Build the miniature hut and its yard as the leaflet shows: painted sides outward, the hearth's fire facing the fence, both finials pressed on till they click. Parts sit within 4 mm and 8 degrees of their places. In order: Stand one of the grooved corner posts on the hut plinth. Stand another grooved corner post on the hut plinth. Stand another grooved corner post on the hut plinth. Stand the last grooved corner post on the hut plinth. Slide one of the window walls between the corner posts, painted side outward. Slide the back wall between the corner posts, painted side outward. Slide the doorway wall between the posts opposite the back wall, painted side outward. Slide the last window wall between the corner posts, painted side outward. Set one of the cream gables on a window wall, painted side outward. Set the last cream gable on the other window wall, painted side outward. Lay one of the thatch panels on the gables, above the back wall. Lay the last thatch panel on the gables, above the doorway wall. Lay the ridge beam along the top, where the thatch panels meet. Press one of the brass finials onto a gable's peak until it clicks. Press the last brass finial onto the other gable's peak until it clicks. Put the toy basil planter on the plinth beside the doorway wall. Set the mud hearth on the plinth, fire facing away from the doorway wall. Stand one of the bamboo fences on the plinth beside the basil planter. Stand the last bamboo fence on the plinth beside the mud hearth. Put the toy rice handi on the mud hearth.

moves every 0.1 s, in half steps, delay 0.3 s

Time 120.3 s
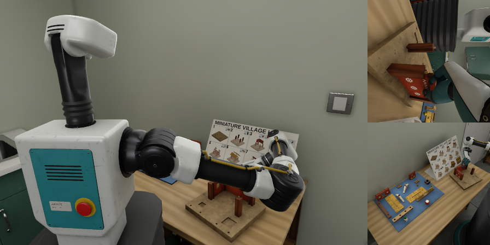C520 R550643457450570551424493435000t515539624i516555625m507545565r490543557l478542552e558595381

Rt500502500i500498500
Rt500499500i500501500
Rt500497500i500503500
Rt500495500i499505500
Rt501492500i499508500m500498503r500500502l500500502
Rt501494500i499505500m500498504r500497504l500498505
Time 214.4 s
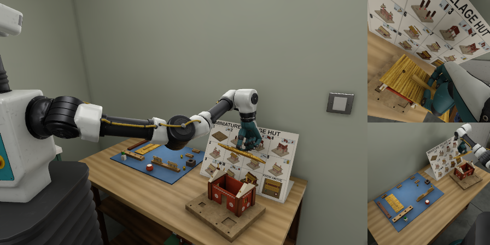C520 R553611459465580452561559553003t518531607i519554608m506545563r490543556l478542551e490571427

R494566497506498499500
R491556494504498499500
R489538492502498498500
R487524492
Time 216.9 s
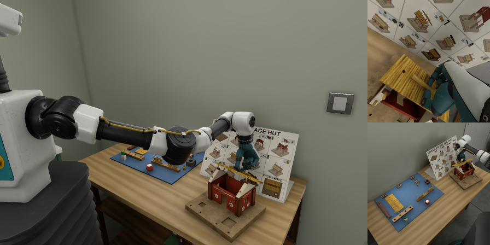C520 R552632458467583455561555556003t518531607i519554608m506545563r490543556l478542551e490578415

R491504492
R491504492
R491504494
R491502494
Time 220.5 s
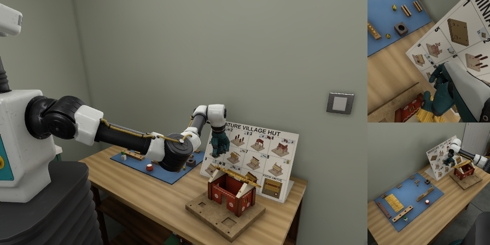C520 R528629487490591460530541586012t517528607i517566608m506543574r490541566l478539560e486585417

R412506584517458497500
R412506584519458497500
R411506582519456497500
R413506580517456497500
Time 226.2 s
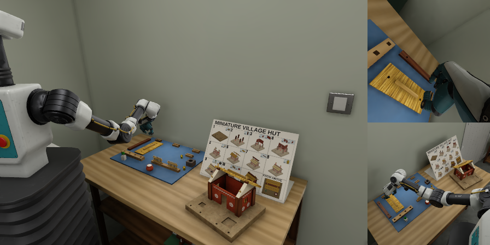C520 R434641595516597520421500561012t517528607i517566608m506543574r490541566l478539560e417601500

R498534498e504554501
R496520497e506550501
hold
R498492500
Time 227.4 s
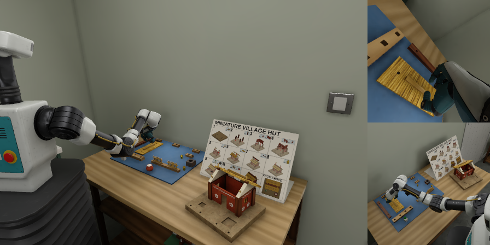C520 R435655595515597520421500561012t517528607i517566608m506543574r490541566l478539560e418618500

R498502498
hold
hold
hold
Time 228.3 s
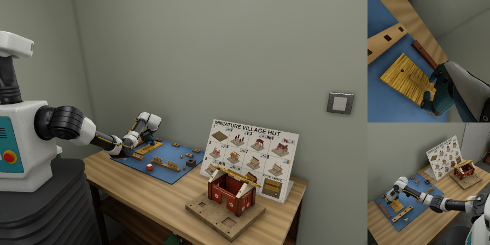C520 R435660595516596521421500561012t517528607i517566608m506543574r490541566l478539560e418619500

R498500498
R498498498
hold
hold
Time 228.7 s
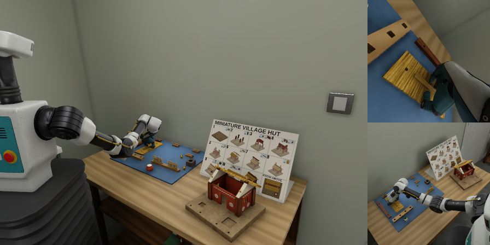C520 R435664595516597520421500561012t517528607i517566608m506543574r490541566l478539560e418619500

Rt500505500i500495500
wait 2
Ri500495501
Rt500501500
Rt500497500i500495501
Rt500496500i501495500
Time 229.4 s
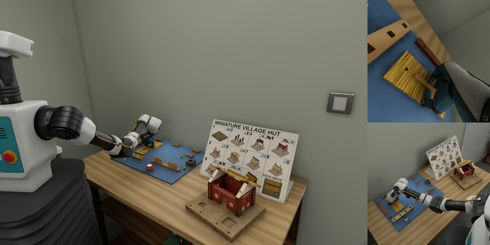C520 R435664595516597520421500561006t517532607i518562607m506543574r490541566l478539560e418619500

Rt500500499i500499499
Rt500504498i500499498m500500498r500500499l501501498
Rt501506498i501498498m500500497r500500497
Rm500500497l501501497
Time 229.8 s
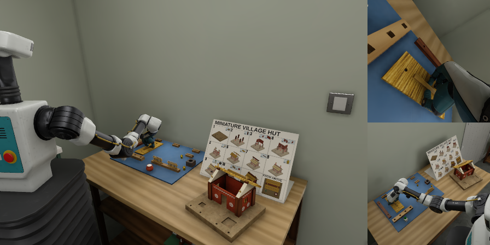C520 R435664595516597520421500561004t517531607i518557608m506543574r490541566l478539560e417618500

Rm500500497r500500497
Rt500501500i500498500m500500497r500500497l500500498
Rm500500497l500500498
Rt500502499i500497499m500500497r500500497l500500498
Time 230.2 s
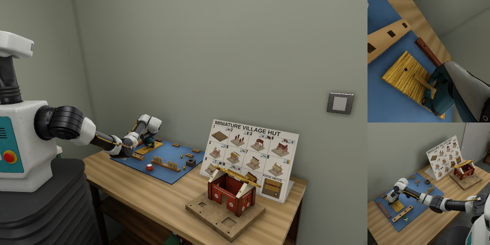C520 R435664595516597520421500561002t518533606i519557607m507543571r490541564l479540558e418619500

R498496498i500496498m500500497l500501498
R500482498500502500500t500503498m500500497r500501497l500501498
R505464495500506500500t500502499l500501498
R519442485502520498500t499500499i500498499m500501499
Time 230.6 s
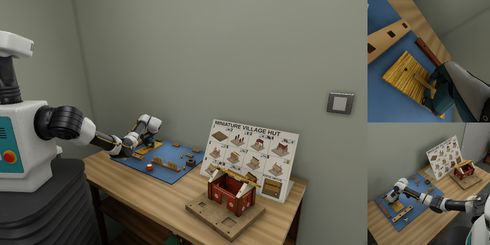C520 R435664595516597520421500561002t518534606i519557607m507544568r490541561l479540555e418619500

R533428471504534499500m500501501r500501500l501500500
R547416462504548499500m500500502r500500501l500499501
R554412457504556499500t500501500r500500502l500499502
R549422462504554499500l500500501
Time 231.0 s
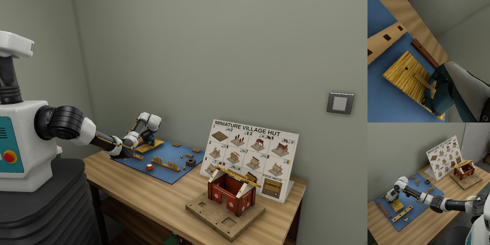C520 R437658594517597519425500566002t518534606i518557607m507544565r490541558l478541553e419620498

R542436467502546500500t501502499i501497498r499500500
R530456477502534500500i501496498m500501499l500501499
R521470483500522498500t500503499m500501498r500501498l500501498
R510486492500512498500t499501500i500497499
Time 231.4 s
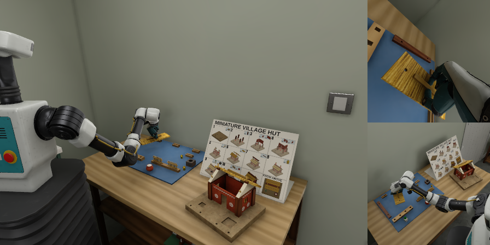C520 R447643586524596515452498588002t517533606i518557607m507544567r490541560l478540554e424625490

Rt499500499i500498499m500499500r500501500l501500500
R498496498500500500500t500500499m500499502r500499501l501499501
Rr500499502l501499502
Rm500500502
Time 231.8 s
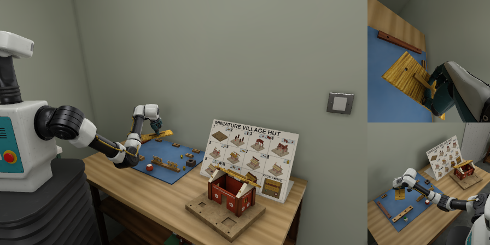C520 R452636583527596512468497595002t517534606i519557607m507545565r490542558l478541552e426625488

B499501497
B496504487
B491508473
B486512459
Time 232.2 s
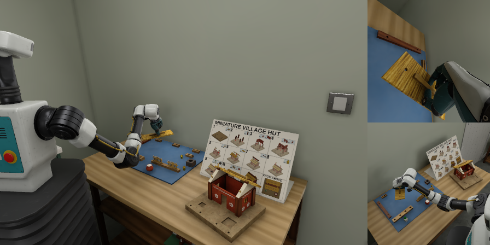C520 R452637583527596512468497595002t517533606i519557607m507544567r490541560l479540554e426625488

B482516446
B479519436
B476521430
B476521427
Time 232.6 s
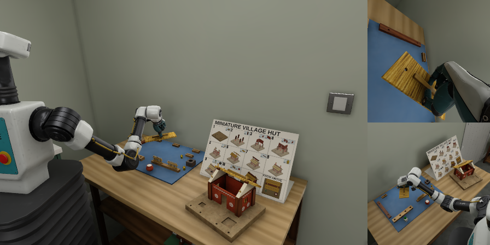C520 R459637572527596509475498597002t517533606i519557607m507544568r490541560l479540554e425625479

B476522426
B477521428
B478520434
B481517442
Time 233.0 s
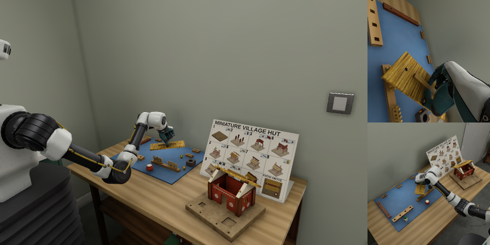C520 R473636538529596504495497600002t517533606i519557607m507544568r490541560l479540554e422625454

B484514453
B489509467
B494505482
hold
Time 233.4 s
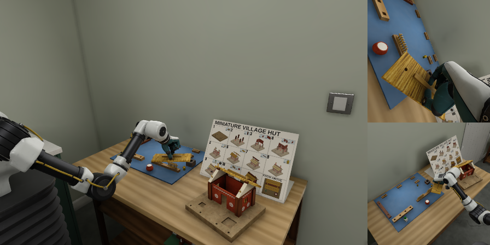C520 R480636503529596498515497599002t517533606i519557607m507544568r490541560l479540554e413625431

hold
hold
hold
hold
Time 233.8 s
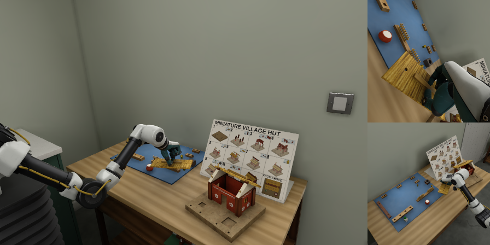C520 R480636491529596497521497598002t517533606i519557607m507544568r490541560l479540554e409625423

hold
hold
hold
R506488487504504499500
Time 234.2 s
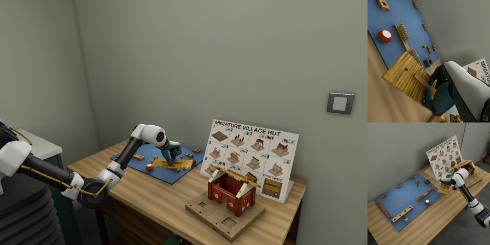C520 R481636491529596496521497598002t517533606i519557607m507544568r490541560l479540554e409625424

R517480471509508495500
R534472445514514492500
R547468429518520489500
R557466417522524488500
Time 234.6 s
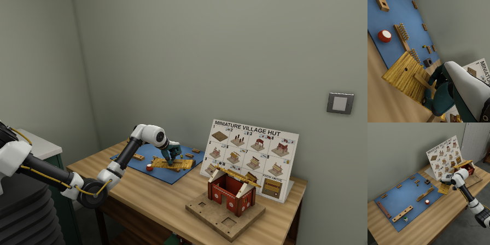C520 R481636491529596497522497597002t517533606i519557607m507544568r490541560l479540554e410625423

R559466415524524488500
R561466415524524488500
R563468418525526486500
R565472418525526486500
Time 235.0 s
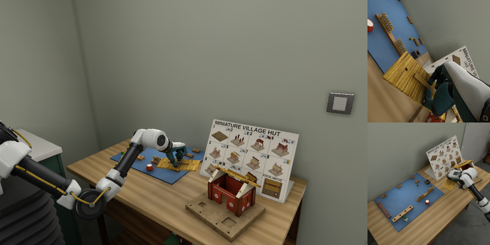C520 R490631478535594504533484593002t517533606i519557607m507544568r490541560l479540554e415624405

R565474418525526486500
R569478419525524486500
R571482421525524486500
R576492426525526486500
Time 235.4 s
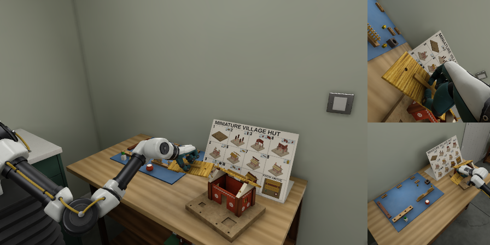C520 R504625462544589512547465581002t517533606i519557607m507544568r490541560l479540554e419616381

R576502436524524488500
R569518455520520489500i501496498
R557528475514516492500t500502500
R537532496m500500499r500500499l500500499
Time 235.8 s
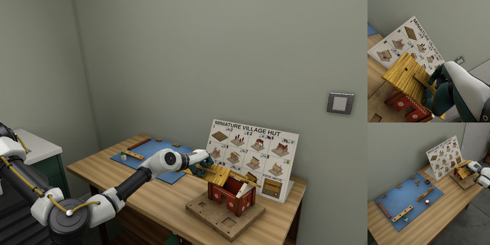C520 R519622446555582518555448565002t517533606i519557607m507544568r490541560l479540554e420607368

R521526508503504496500t500503499m500501498r500501498
R509514508i501495497m500500497l500501498
Rt499502499i500496498m500501498r500501498
Rt499501500i500497499m499500500r499500500
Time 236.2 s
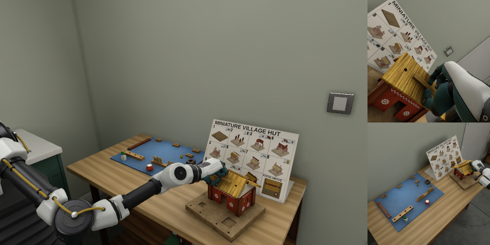C520 R531627440560577520559439553002t517533606i519557607m507544568r490541560l479540554e420612376

Rm500500502r500499501l500499501
Rr500499502l500499502
R496500501m500500502
R497506504504502501500
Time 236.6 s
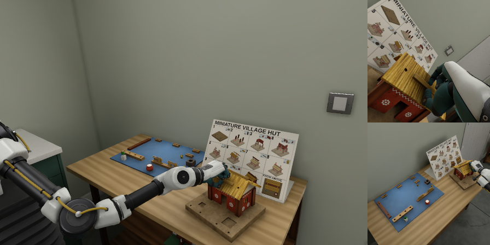C520 R533629441561576521559438553002t517534607i518557608m507545565r490542558l479541552e419614379

R499508504506502501500
hold
hold
hold
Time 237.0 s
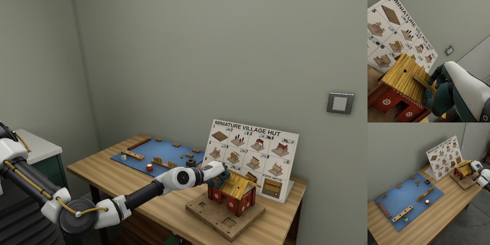C520 R533630441561576521559438552002t517533607i518557608m506544567r490541560l478540554e419615380

hold
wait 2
R496494497
hold
hold
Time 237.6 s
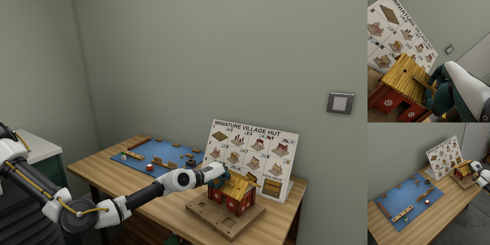C520 R533631441561576522559438551002t517533607i518557608m506544567r490541560l478540554e419615381

hold
R496494501500502502500
R495494503501504504500
hold
hold
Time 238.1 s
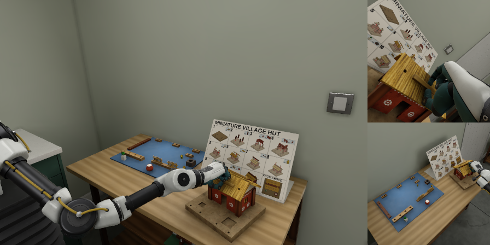C520 R534631441561576522560438551002t517533607i518557608m506544567r490541560l478540554e419615381

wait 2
R496498499
R498498500
R500500500
R500502502
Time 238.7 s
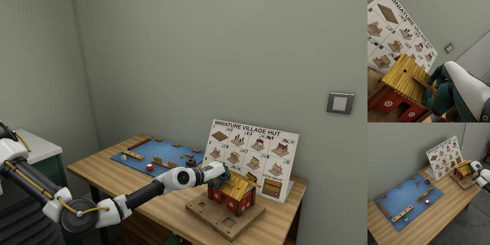C520 R533631442560577521562438549002t517533607i518557608m506544567r490541560l478540554e419615381

R499504504
R499504504
R501504504
R502504502
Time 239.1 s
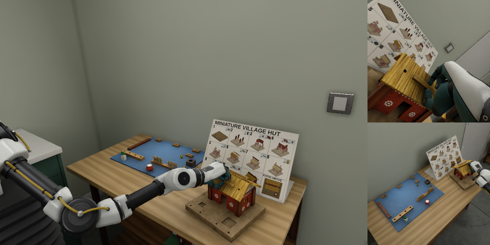C520 R534632442560577521562438549002t517533607i518557608m506544567r490541560l478540554e419615382

R502504502
R500504502
hold
hold
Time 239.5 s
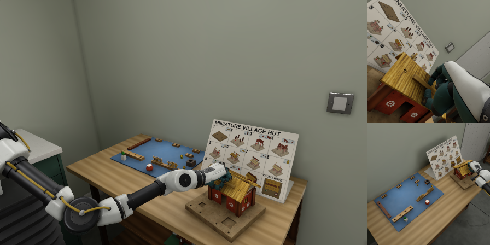C520 R535634443560577521562438549002t517533607i518557608m506544567r490541560l478540554e419616385

Rt501501499r500500501
hold
hold
hold
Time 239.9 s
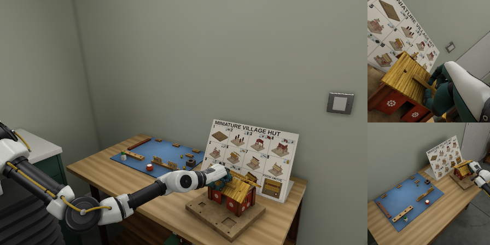C520 R535635443560577521562438549002t517533607i518557608m506544567r490541560l478540554e419616386

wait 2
Ri500498499
Rt500501500i500499500
Rt500498500i500502500
Rt500496501i500504500
Rt500492501i499509499m500500501r500500501l500500501
Rt500492502m500499503r500500502l500500502
Rt500493501i499505500m500499505r500499503
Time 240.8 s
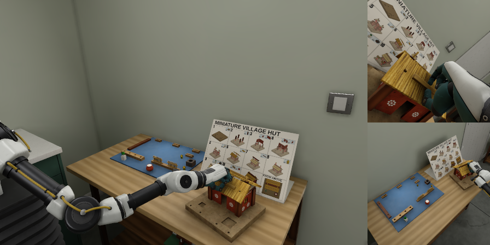C520 R535635443560577521562438549004t517532607i518558608m506544567r490541561l478540554e419617386

Rt500496499m500500505r500499503l500500502
Rr500499503
Rm500500502l500500502
Rr500500502
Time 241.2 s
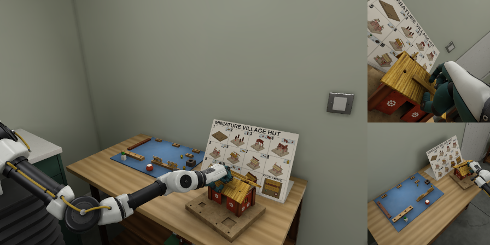C520 R535634443560577521562438549015t517525607i517566608m506543571r490541563l478540556e419616386

Rt500500499m500500501l501499502
Rt500501499
Rt500503500
R490486496t500504501
R483474491
R479472490
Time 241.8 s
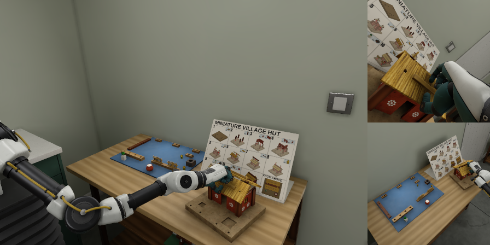C520 R535635443560577521562439549016t517524605i517566608m506543574r490540566l479539559e419617386

R477484494
R482492499
hold
hold
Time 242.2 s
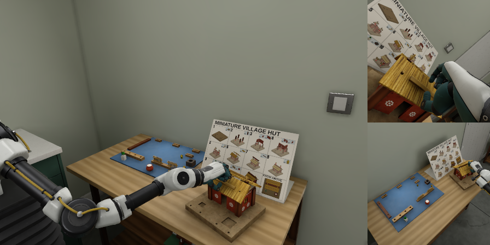C520 R533631442560577521562438549013t517528606i517566608m506543574r490540566l479539559e419615382

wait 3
Rt500499502i499502504
Rt501490511i498513513
Rt500475518i497527517
Rt501469515i499531512
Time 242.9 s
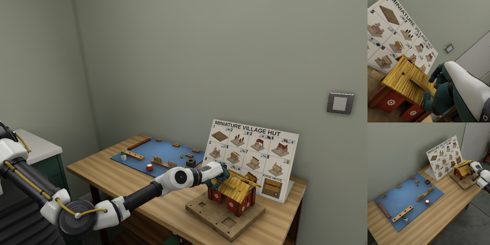C520 R532631442560577521562438549013t517528606i517566608m506543574r490540566l479539559e418615380

Rt500472506i501524503
Rt498484499i501512498
Rt497491498
hold
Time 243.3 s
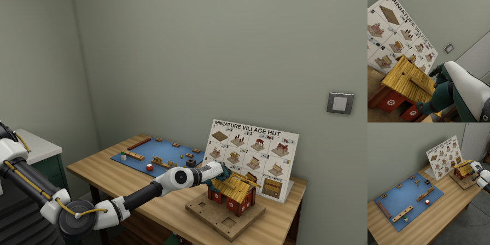C520 R532631442560577521562438549055t518501625i514598626m506544574r490540566l479539559e418615380

hold
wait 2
R488484508496498499500t500503501i500497501
R478474521494494499500t500512502i500488501
R457472539490486500500t500511501
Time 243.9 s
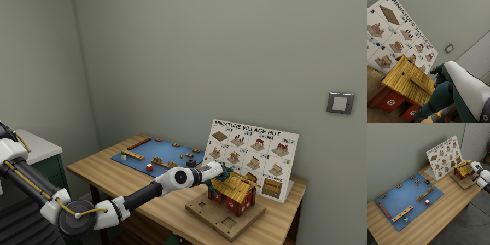C520 R532631442560577521562438549071t515488623i515603625m506544574r490540566l479539559e418615380

R439480558486480502500t500513500i500490499
R426488572480474501500t500510499i500491499
R421496580479472502500t500512500i500489500
R419502581479472502500t500514500i500487500
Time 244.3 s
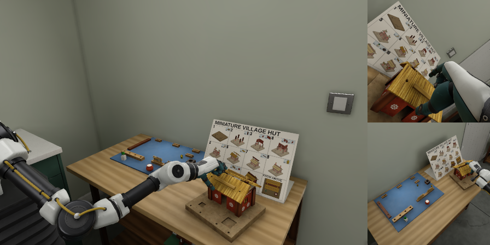C520 R526628447559578521558441556054t515499625i515591626m506544574r490540566l479539559e418615378

R419506579479472502500t500513500i500488500
R421510580479472502500t500511500i500495500
R421510580479472502500t500502500i500496500
R422512578479472502500t500501500
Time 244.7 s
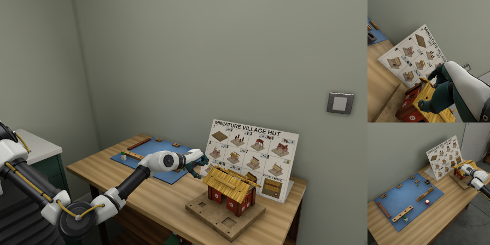C520 R511628463554582520547451573033t515513624i515578625m506544574r490540566l479539559e417619382

R421512580480472501500t500499500
R422514578480474501500t500505499i500494499m500500498r500500498l500500499
R422514578479474502500t500502500i500498500m500500499r500500499l500499500
R422516578479474502500t500506499i500494499m500500499r500500498l500500499
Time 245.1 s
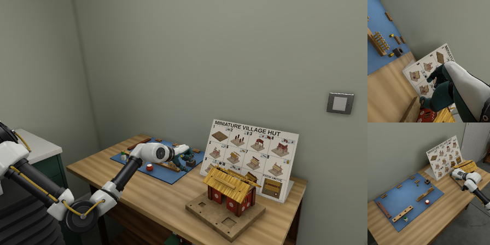C520 R496631478550585517532463588024t515519624i515573625m506544574r490540566l479539559e412626395

R423516580479472502500t500500501i500503501m500500501r500500501l500500501
R423518578481472503500
R424518576481474503500
R431518567482478501500t500499500m500500501
